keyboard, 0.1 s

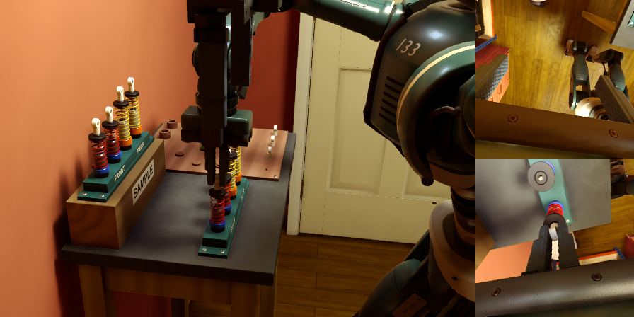R -30 424 812, 0 100 1, 98 0 -19, 9. L -6 158 480, 0 100 0, 19 0 98, 110. Base. Camera 547, 1 43 90, 100 -1 0

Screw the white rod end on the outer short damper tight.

R> x9
